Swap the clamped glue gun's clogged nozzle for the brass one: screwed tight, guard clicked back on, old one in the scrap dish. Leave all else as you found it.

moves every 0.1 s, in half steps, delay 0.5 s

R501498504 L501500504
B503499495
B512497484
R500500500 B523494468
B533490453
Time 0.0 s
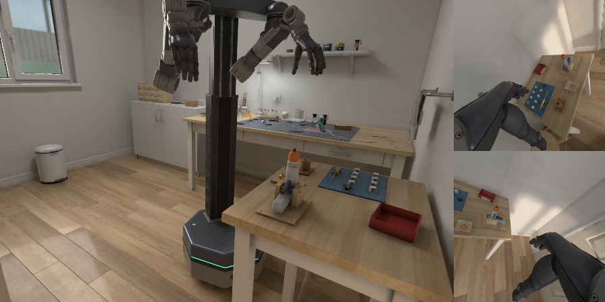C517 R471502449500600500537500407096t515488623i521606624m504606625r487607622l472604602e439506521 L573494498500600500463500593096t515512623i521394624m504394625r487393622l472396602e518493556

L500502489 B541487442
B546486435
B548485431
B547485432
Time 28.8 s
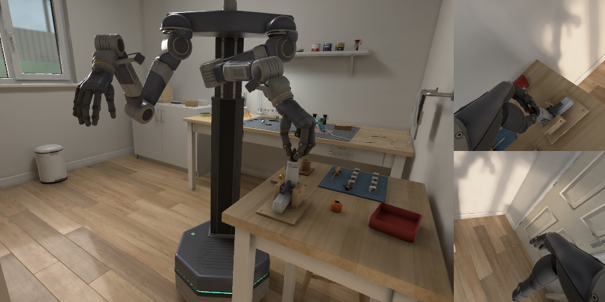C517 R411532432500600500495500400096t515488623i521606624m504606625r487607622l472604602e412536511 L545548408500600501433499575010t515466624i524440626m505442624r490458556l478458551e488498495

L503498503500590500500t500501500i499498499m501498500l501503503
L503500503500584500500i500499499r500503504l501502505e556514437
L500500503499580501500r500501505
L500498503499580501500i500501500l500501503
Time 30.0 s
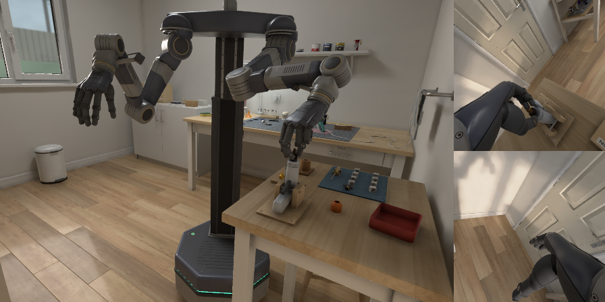C517 R411532432500600500495500400096t515488623i521606624m504606625r487607622l472604602e412536511 L545548408500600500587500550020t515470624i524435625m506435625r490460565l479461558e515507468

L500498503499528501500t500497500i500505500m500504500
L501498501500508500500t500502500i500505500m500505500
Lt500501500i500501500m501500500
Lt501490497i499505498m500503498r500500499l501499499
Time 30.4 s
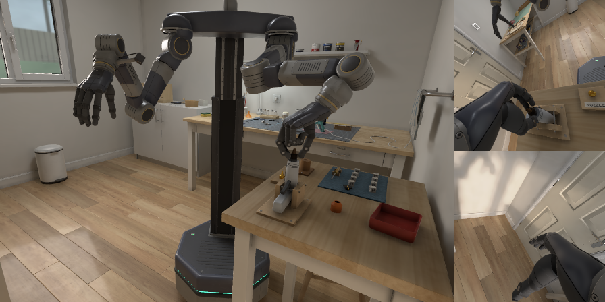C517 R412532432500600500495500400096t515488623i521606624m504606625r487607622l472604602e412536511 L546548408500600500597500476016t515469624i524438625m506438625r490460566l478461560e526493456

L503500503499494499500t502481494i498509496m500508496r500500497l501500497
L503500503500474500500t502477492i497512495m499511495l501500497
L500500503500450500500r500500497l501500497e479490507
L501500501500422500500i498512495m499511495r500500497l501500497
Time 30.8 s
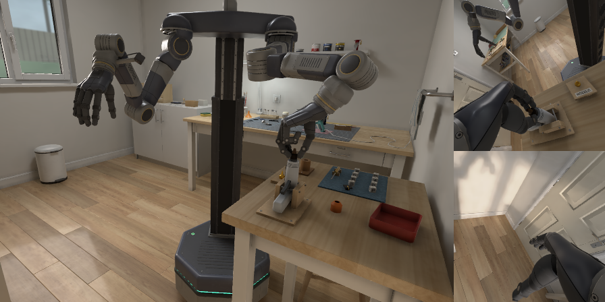C517 R411532432500600500495500400096t515488623i521606624m504606625r487607622l472604602e412537511 L545548408500600500590500457013t515469624i524442626m506441626r490460566l478461560e527491455

L501498501499402499500r500500497e449484522
L501500501499396499500r500500497l500500498
L500500500500400500500e433476537
L501498501500408500500t503479492i497510496r500499497l500499498
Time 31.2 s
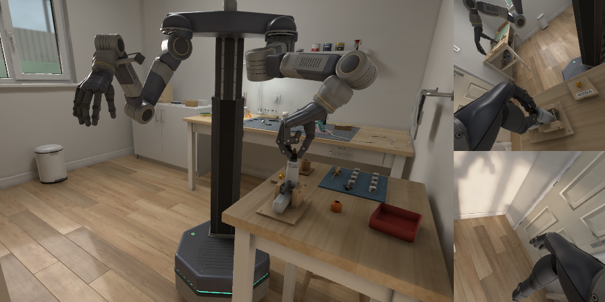C517 R411532432500600500495500400096t515488623i521606624m504606625r487607622l472604602e412536511 L546548408500600500595500470009t515466624i524443625m506441625r490460563l479461557e524490456

L501500501500416500500
L501500501500418500500e441480549
L501500501500418500500r499499499l500499499
L503500500501416499500e445480559
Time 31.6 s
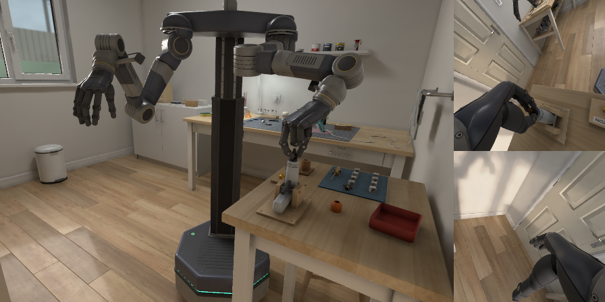C517 R411532432500600500495500400096t515488623i521606624m504606625r487607622l472604602e412536511 L546548408500600500595500532008t515466624i525444625m506442625r491460560l479461554e515488460

L503500500501414499500
L503500500499418499500t502479492r500499499l500499499e460474556
Re501500499 L504500501499424499500e471450539
L504502501501428499500
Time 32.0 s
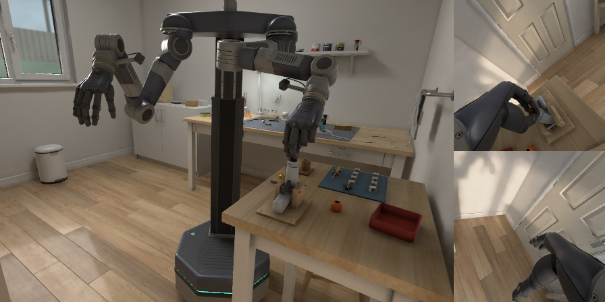C517 R411532432500600500495500400096t515488623i521606624m504606625r487607622l472604602e412537511 L545548408500600500547500588008t515466624i525444625m506442625r491459557l479460552e498482473

L503500503501436499500
L503500503500444500500
L504500501499446501500
L504500501500444500500
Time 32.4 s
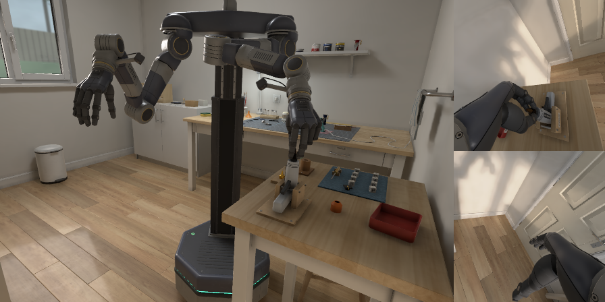C517 R411532432500600500495500400096t515488623i521606624m504606625r487607622l472604602e412536511 L545548408500600500494500600008t515466624i525444625m505442625r490458557l478459551e490478483

L504500501500444500500
L506500503500454500500t501485495i498508497m500508496r500499500
L506500503500494500500t500496499i499502499m500502499r500499500
L503500503500534500500t500501500i500499500m500499500r500501500
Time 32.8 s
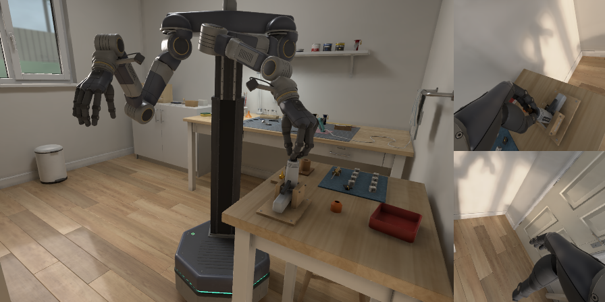C517 R411532432500600500495500400096t515488623i521606624m504606625r487607622l472604602e412537511 L545548408500600500444500583008t515465624i525444625m505441625r490458556l478458551e487472489

L503500503500552503500t500502500i500498500m500497500r500501500
L503502503500556503500t499503500i500497500m500496500
L503500503500556500500t499503500i500497500m500496500e512464478
L503498503499558499500t500502500
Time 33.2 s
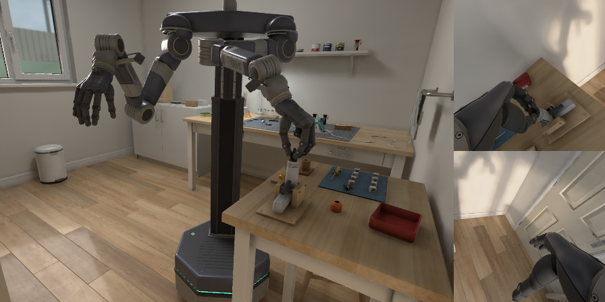C517 R411532432500600500495500400096t515488623i521606624m504606625r487607622l472604602e412537511 L545548408500600500420500560008t515466624i525444625m506441625r490458556l478458551e486481491

L503498503499564499500i500498500
L503498500500568500500i499497500r500502503l500501501
Re499498499 L501498499499574501500r500501506l501502505e528532457
L501498501499580501500m501499500l500501504
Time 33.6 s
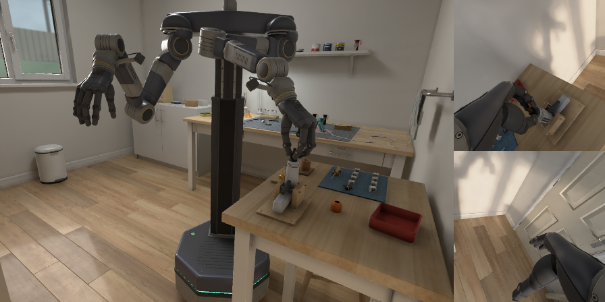C517 R412532432500600500495500400096t515488623i521606624m504606625r487607622l472604602e412537511 L545548408499600501447499585015t515469624i525440625m505438625r490458556l478458551e488470487

L503498503499586501500r500500503l500501503e548524440
L503500503500586500500r500500502l501502503
L501500501500584500500t500501500r500500502e560522441
L503500503501582501500r500500502l501501502
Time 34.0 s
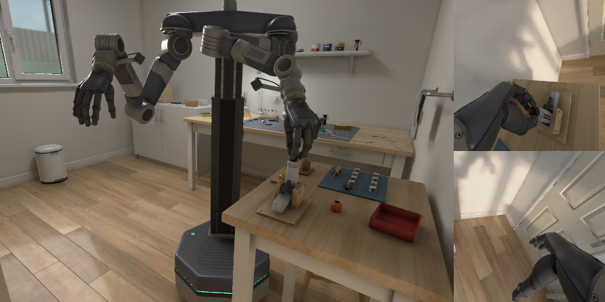C517 R411532432500600500495500400096t515488623i521606624m504606625r487607622l472604602e412536511 L545548408500600501493499600019t515470624i524437625m505436625r490460558l478459552e492475480

L503498503500584503500r500500502e562516451
L503500503499592501500r500500502l500499501
L501500501500600500500t500496500i500505500m500504500l500499502e567522460
L503500503500604500500
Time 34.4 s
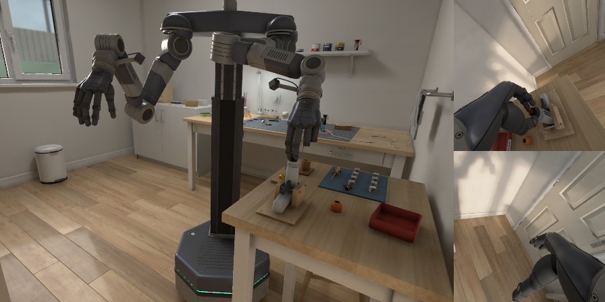C517 R411532432500600500495500400096t515488623i521606624m504606625r487607622l472604602e412536511 L545548408501600500553499585020t515470624i524436625m506435625r490460563l479461557e503480468

L503498503501602501500i500505500m500505500
L501500504501582501500t500502500i500505500m500505500e547512479
L501500504500552500500i499500500m500505500
L501498501499504501500t500495499i499502499m500502499l500500499
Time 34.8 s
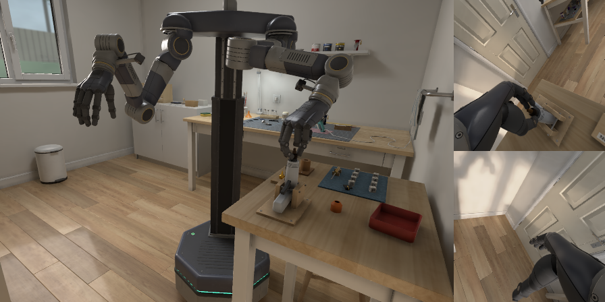C517 R411532432500600500495500400096t515488623i521606624m504606625r487607622l472604602e412536511 L545548408500600499591500541021t515471624i524436625m506435625r490460565l479462558e513484461

L501498501500458500500t501484496i498507497m499505497r500500497l500500498
L501498501500422500500t502477492i498511496m499509495l500500497e462482515
L501498501500402500500t502486495i499508497m500507496r500500497l501500497
L499500501500396500500t502486495m500507496r500500497
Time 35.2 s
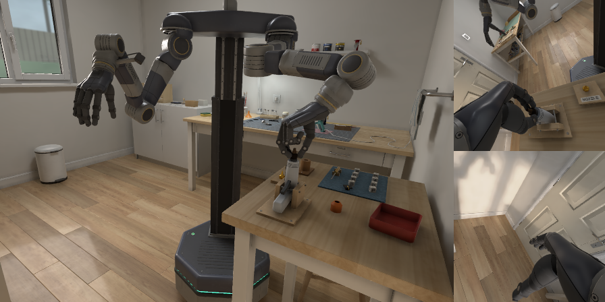C517 R411532432500600500495500400096t515488623i521606624m504606625r487607622l472604602e412537511 L545548408500600500594500466013t515469624i524442626m506441625r490460566l479461560e525488455

L499500501499400499500t502484495i498509497m500509496l501499498e436478537
L501498501499408499500t502481493i498510496m499509496r500500497l500500498
L501498501500414500500t502479492l500500498e441476543
L501500501500418500500t502480492r499500497l500500498
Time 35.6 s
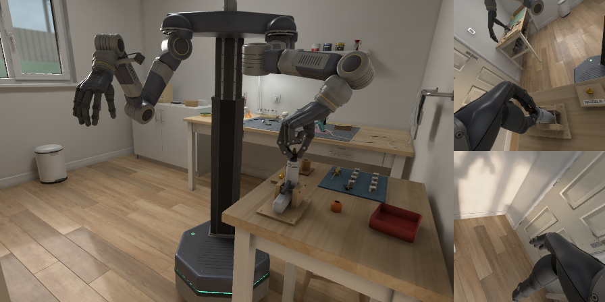C517 R412532432500600500495500400096t515488623i521606624m504606625r487607622l472604602e412537511 L546548408500600500600500503009t515466623i524442625m506441625r490460563l479461557e518485458

L501500501500420500500l500499498e447484552
L501500501500416500500
L503500500500414500500i497510496m500510496r500499499l500499499e450476560
L503500500500418497500
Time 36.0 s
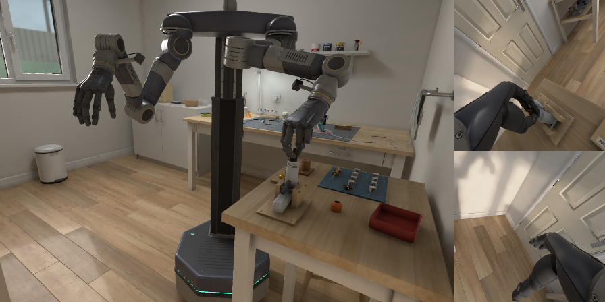C517 R411532432500600500495500400096t515488623i521606624m504606625r487607622l472604602e412537511 L545548408500600500572500569009t515466623i524443625m506442624r491460560l479461555e505481466

Re497500497 L503500500501424499500e474450539
L504502501500428500500r500499499l500499499e487440524
L504500501500438500500
L503500503500446500500
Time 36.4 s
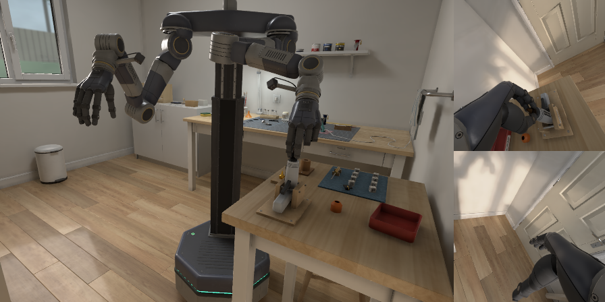C517 R411532432500600500495500400096t515488623i521606624m504606625r487607622l472604602e413536511 L545548408500600500525500597008t515465623i524443625m505442624r490460558l479460552e496478476

L504500501500448500500t502481493r500498499
L504500501500446500500e483578528
L504500501501444499500e488598525
L504500501501450499500t502484495i498509497m500508497
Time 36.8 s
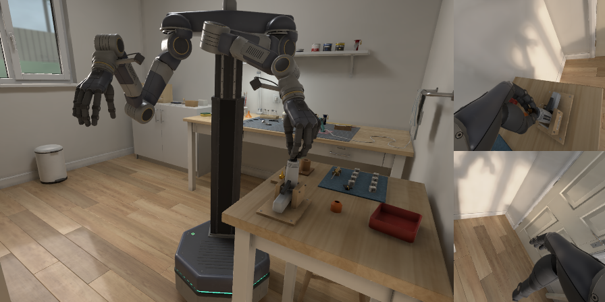C517 R411532432500600500495500400096t515488623i521606624m504606625r487607622l472604602e412536511 L545548408500600500462500592008t515465623i524443625m505441625r490459557l478459551e489466485

L506500503500486500500t501494498i499503499m500503499
L504500504499528501500t500501500i500499500m500499500
L503502503499550501500t500501500i500498500m500497500
L503500503499556501500t499502500i500497500m500496500
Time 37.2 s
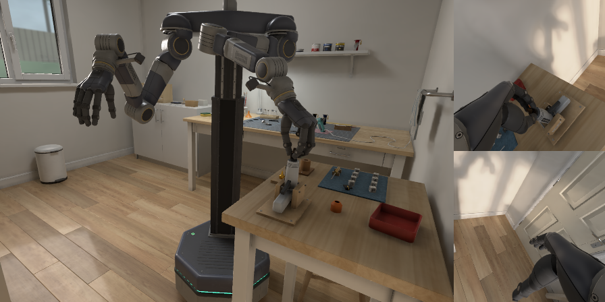C517 R411532432500600500495500400096t515488623i521606624m504606625r487607622l472604602e412536511 L545547408500600500429500571008t515465623i524443625m506442625r490457556l478458551e486479491

L503500503499556501500t499502500
L503500503500558500500t500502500i500498500m500498500e510490476
L503498503500564500500i500498500r500501501
L501498501500570500500m500499500l500501501e520526466
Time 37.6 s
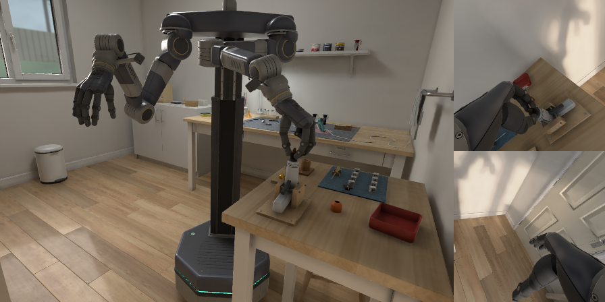C517 R411532432500600500495500400096t515488623i521606624m504606625r487607622l472604602e412536511 L545547408500600501426500567011t516467624i524441625m505441625r490457556l478458551e486480491

L501498499497574500500r500501502
L503498500499580501500i500499500m500499500r500500504l500500503e538530447
L503498500500586500500t500501500r500501503l501501503
L501498501499586501500i500499500m501499500r500503504l501503504e556522437
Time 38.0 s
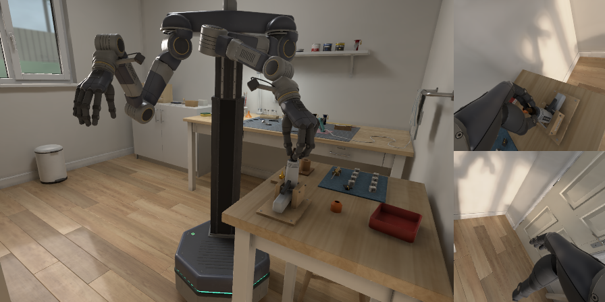C517 R411532432500600500495500400096t515488623i521606624m504606625r487607622l472604602e413536511 L545548408500600501465499594017t515470624i524438625m506437625r490457556l478458551e488473486

L503500503499582501500r500502504l501502503
L503500503500582500500r500501503l501501503e563516444
L501500504501586501500r500500502
L503498503501592501500r500500502l500500502e564516454
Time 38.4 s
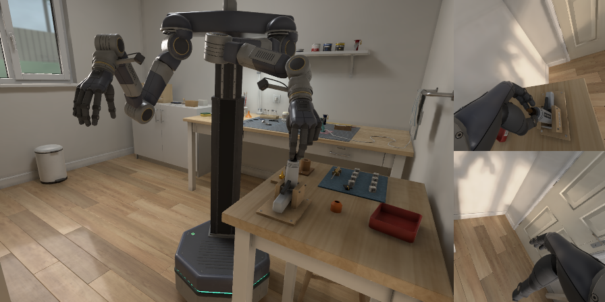C517 R411532432500600500495500400096t515488623i521606624m504606625r487607622l472604602e412536511 L545548408501600500514500599019t516470624i524437625m506436625r490458558l478459553e493478478

L503500503500598500500
L501498501499604501500r500500502
L503498503501602501500t500498500i500504500m500503500l500499501e564516471
L503500503501584501500t500497500m500504500
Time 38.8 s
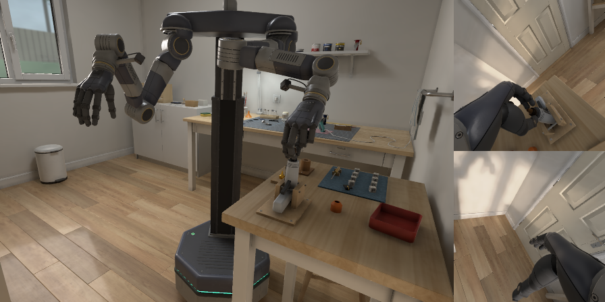C517 R411532432500600500495500400096t515488623i521606624m504606625r487607622l472604602e412536511 L545548408501600500576500565020t515471624i524436625m506435625r490460563l479462558e509484464

L500500503499560501500t500497501i500505500m500504500
L501500504500532500500t499498501i500505500m500504500
L500498503500510500500t499497500i500505500m500499500
Lt500499500i500501500m499500500
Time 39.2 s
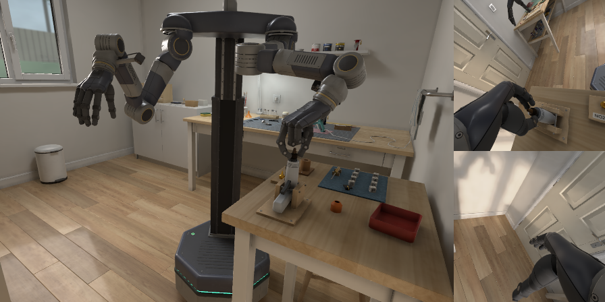C517 R411532432500600500495500400096t515488623i521606624m504606625r487607622l472604602e412536511 L545548408500600500600500495020t515471624i524436625m507436625r490460566l479462559e523488456

Lt501490497i499504498m500504498r500499499l500500499
L501500501500496500500t502485495i498506497m500507497r500500497l501500497
L501500501500476500500t501489496i499505498m500505498
L500498503500452500500t501488496i499506498m499505498r500500497l501500497e480490505
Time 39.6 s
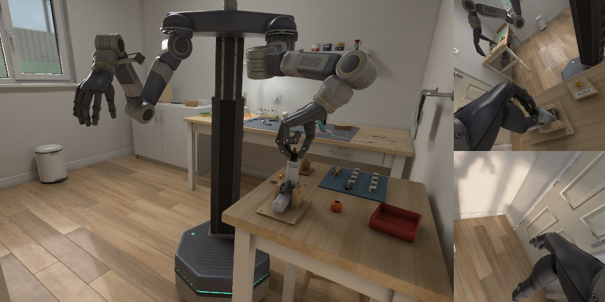C517 R411532432500600500495500400096t515488623i521606624m504606625r487607622l472604602e412536511 L545548408500600500591500458013t515468625i524441626m507440625r490460566l479461560e527490455

L500498503500424500500t501486495i498508497m499507497r500500497
L499498501500404500500t502484495r500500497l500500498e450482520
L500498500499398499500t502484494i498508497m500507497r500500497l500500498
L500498500499400499500t502481494i498509497m500508497r499500497l500500498e434474536
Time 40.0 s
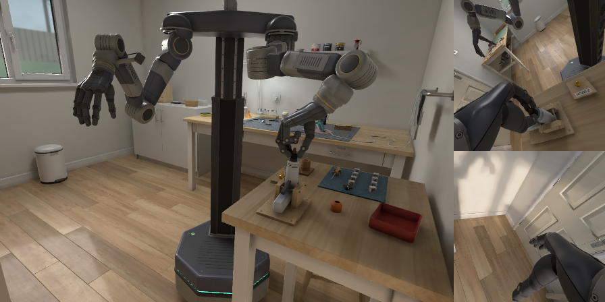C517 R412532432500600500495500400096t515488623i521606624m504606625r487607622l472604602e412536511 L546548408500600500592500461010t515466624i524442625m506440625r491460564l479461558e526490455

L500498500500406500500t502479492i498510496m500509496l500499498
L500498500500414500500t502478492i498511496r500499498l500499498
L500500500499420499500l500499498e441480549
L501500501499420499500r500499499
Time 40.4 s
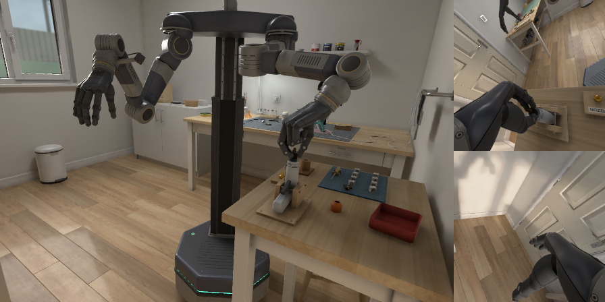C517 R412532432500600500495500400096t515488623i521606624m504606625r487607622l472604602e412536511 L546548408500600500598500521009t515466624i524442625m506441624r491460561l479461555e515486460

L501500501500416500500
L503500500500414500500r499499499l500499499e450476560
L503500500500418500500t502480493i498509497m500508497
Re501500499 L503500500501424499500t503478491i498510496m500509496r500499499e473454541
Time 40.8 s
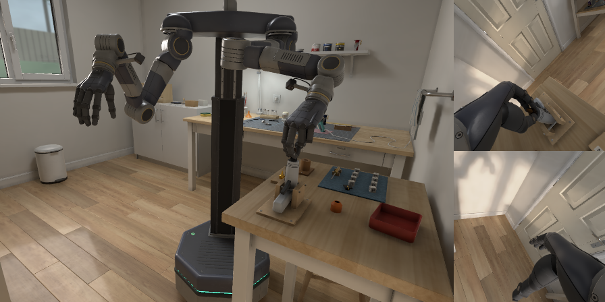C517 R411532432500600500495500400096t515488623i521606624m504606625r487607622l472604602e412536511 L545548408500600500567500574009t515466624i524443625m506441624r490460558l479460553e505483467

L503500503501428499500t502480492i498509496r500498499
L503500503501436499500t502483494i498508497m499508497e488462522
L503500500500444500500t502481493i497510496m499510496
L503500500500446500500t503479492i497511496m499511495
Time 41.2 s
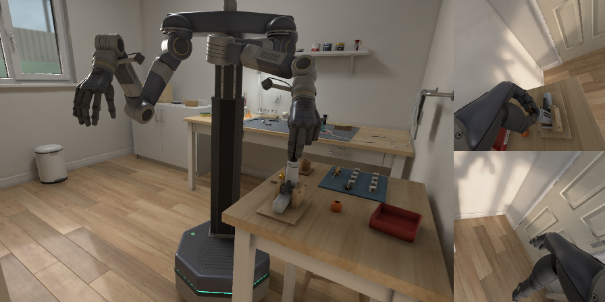C517 R411532432500600500495500400096t515488623i521606624m504606625r487607622l472604602e412536511 L545548408500600500503500600009t515466624i524443625m506441624r490459557l478459551e491476482

L504500501500446500500t502485495i498508497m500507497e488570522
L504500501500444500500t502486495
L504500501500448500500t501487496i499506498m500506498
L504500501500486500500t500495498i499503499m500502499
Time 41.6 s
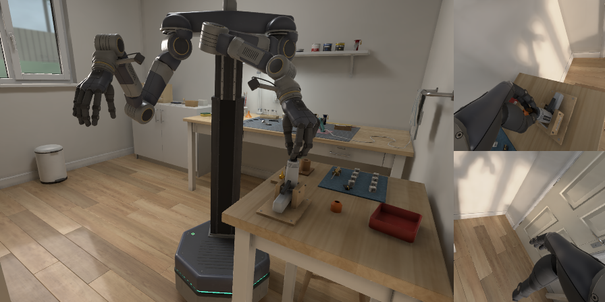C517 R411532432500600500495500400096t515488623i521606624m504606625r487607622l472604602e412537511 L545547408500600501453499589009t515465624i524442625m506441625r490457556l478458551e488468487

L503500503500530500500t499500500i500499500m500499500
L503500503499552501500t500501500i500498500m500497500
L503500503499558501500t500502500i500497500m500496500e504466487
L503500503500558500500t500503500i500497500m500496500
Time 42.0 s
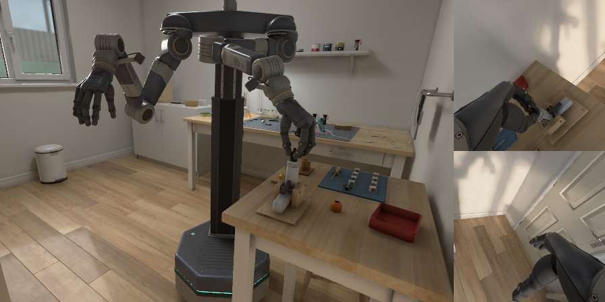C517 R411532432500600500495500400096t515488623i521606624m504606625r487607622l472604602e412536511 L545547408500600501423500563009t516466624i524442625m505441625r490457556l478458551e486482491

L504500501500560500500m500498500
L501500501500566500500i500498500r500501501l500501501
L501498501499572501500t499501500i500498500r500501502
L501496501499576501500m501499500r500502506l500501504e530528454
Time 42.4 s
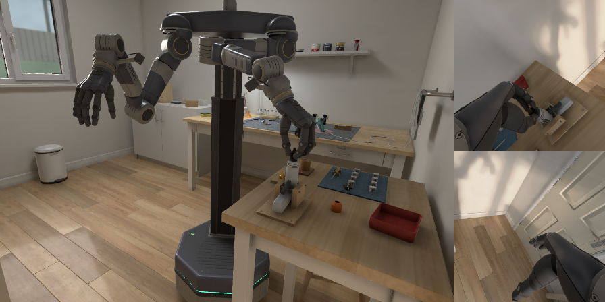C517 R411532432500600500495500400096t515488623i521606624m504606625r487607622l472604602e412536511 L545547408500600501434500575012t516467624i524441625m505440625r490457556l478458551e486477491

L503496500499582501500r500501504l501501503
L503500500500586500500t500501500i500499500l501501506e550524437
L501500501500586500500r500502503
L503498503499584501500r500502504l500501504e559518443
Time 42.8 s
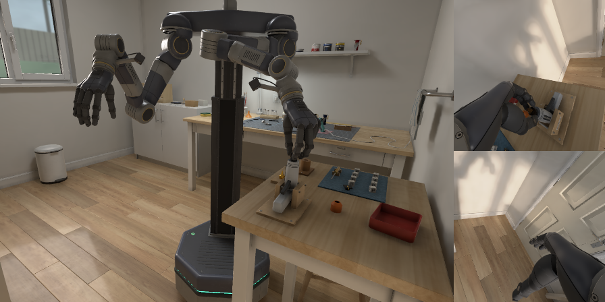C517 R411532432500600500495500400096t515488623i521606624m504606625r487607622l472604602e413536511 L545548408500600501480499598018t516470624i524437625m505436625r490458556l478459551e490477484

L503500503499582501500l500500502
L503500503500584500500r500500502e560514453
L503500503500592500500r500499501
L501498501501600501500t500496500i500504500m500504500r500499501
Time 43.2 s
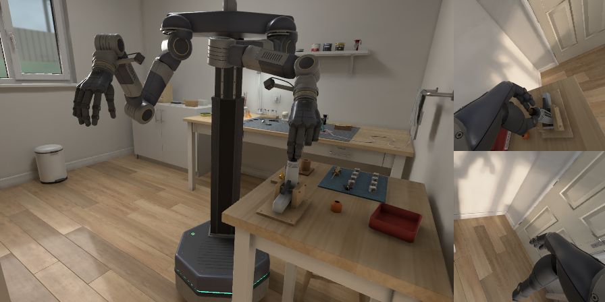C517 R411532432500600500495500400096t515488623i521606624m504606625r487607622l472604602e412537511 L545547408501600500533499594020t515471624i524436625m506435625r490459561l478460555e497481475

L503500503501606501500r500499501e570520466
L503500503501600501500t500496500i500505500
L501500504500580500500t500501500i499505500m500504501
L501500504499548501500i499500500
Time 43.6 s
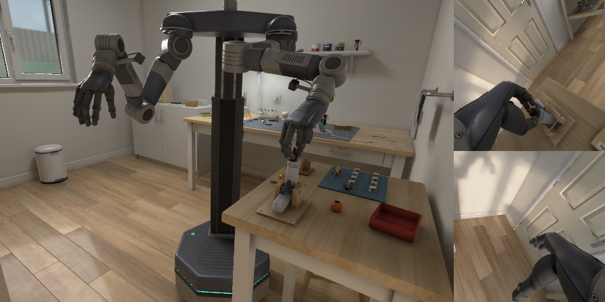C517 R411532432500600500495500400096t515488623i521606624m504606625r487607622l472604602e412537511 L545547408501600499588500548021t515471624i524435625m506435625r490461565l478461559e513487461

L500498503499500501500t500498500i499501500m500499500e503496497
L501498501500454500500t501488497i499505498m500503497r500500498l501500498e480488505
L500498500500418500500t501483495i499508497m500506496r500500497
L499498501500400500500t501487496i499507498m500505498r500500497l501500497e444480523
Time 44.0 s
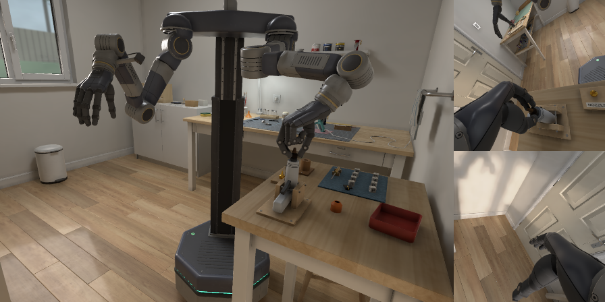C517 R412532432500600500495500400096t515488623i521606624m504606625r487607622l472604602e413536511 L546547408500600500598500482014t515468624i524439625m506439625r490460566l478461559e523490456

L499498501500396500500t502486495i499507497m500505498r500500497
L499498501500402500500t503483494i498509497m499506497r500500497l500500498
L499500501500410500500t503481493m499508497r500500497l500500498e437482542
L500500500499414499500t503479492i498510496m499509496r500500497l500500498
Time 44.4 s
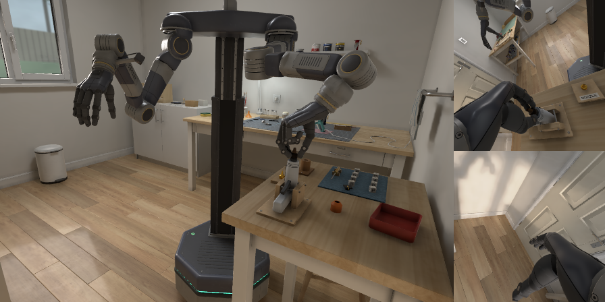C517 R411532432500600500495500400096t515488623i521606624m504606625r487607622l472604602e412536511 L546548408500600500599500486011t515467624i523441625m506441624r490460565l479461558e521489457

L500498500499418499500i498511496r500499497l500499498e443482550
L500498500500420500500l500499498
L500500500500416500500t504479492r500499498l500499498e444478560
L500500500499414499500
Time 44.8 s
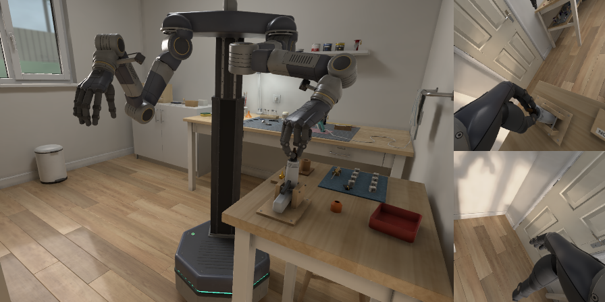C517 R412532432500600500495500400096t515488623i521606624m504606625r487607622l472604602e412537511 L546547408500600500586500551010t515466624i524442625m506441624r490460562l479460556e511486463

L500500500499418499500e460472556
Re499500499 L501500501501424499500m500508497r499499499l500499499e473448538
L501500501501430499500
L500500500501438499500
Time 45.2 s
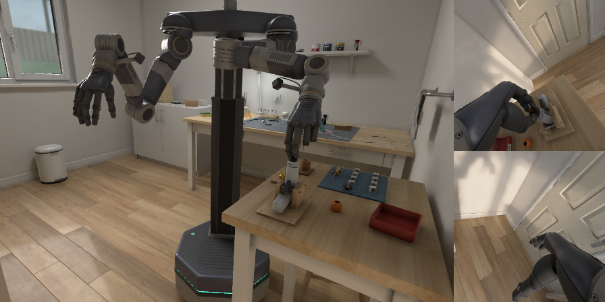C517 R411532432500600500495500400096t515488623i521606624m504606625r487607622l472604602e413536511 L546547408500600501532500595009t514465624i524442625m505442624r490459558l479459553e495481477

L501500499500444497500i498512495m500508496r500499499
L501500499499444499500
L503500500500444500500
L503500500500444500500
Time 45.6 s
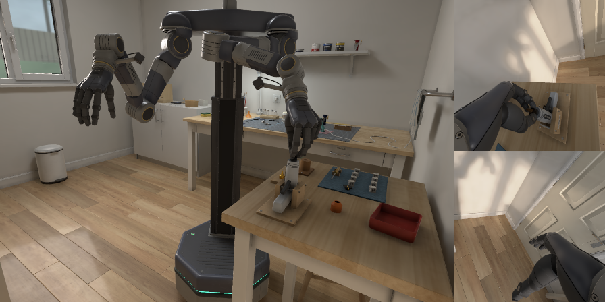C517 R411533432500600500495500400096t515488623i521606624m504606625r487607622l472604602e412537511 L545547408499600501471499596009t515465623i524441625m505441624r490458557l478458551e488472486

L503500500500460500500t502487496i498507498m500505498
L503500500499504501500t500498500i499501500m500501500
L503500500499540501500t500501500i500499500m500499500
L501500501500554500500t501502500i500497500m500497500
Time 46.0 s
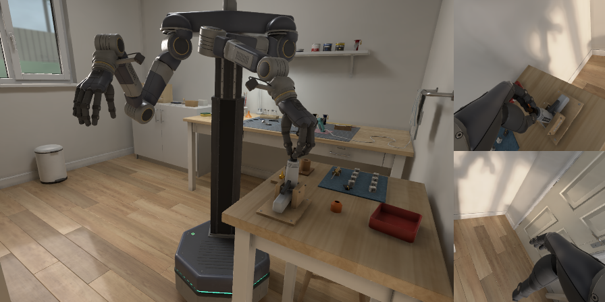C517 R411532432500600500495500400096t515488623i521606624m504606625r487607622l472604602e412536511 L545547408500600501438500578008t515465624i524442625m505442624r490458556l478458551e486473490

L503500503500556500500t500503500i500496500m500496500
L503500503500556500500i500497500e513468476
Re499500499 L503500503500558500500
L501498501500564500500t500501500i500498500m500499500r500500503l501502502
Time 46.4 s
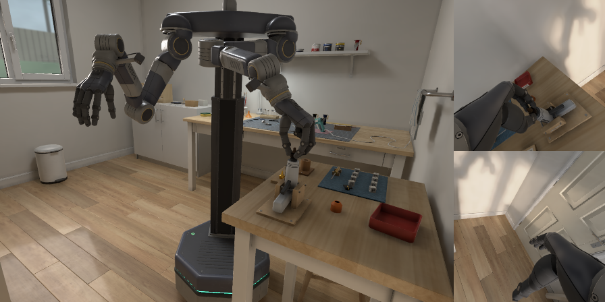C517 R411532432500600500495500400096t515488623i521606624m504606625r487607622l472604602e412536511 L545547408500600500425500567011t514467624i524441625m505441625r490457556l478458551e486477491

L503496500499570501500m501499500r500501503l500501503
L503498500499574501500i499499500m501498500r500502507l500502506
L503498500499582501500t501501500r500501504l500501504
L501500501500588500500e553530437
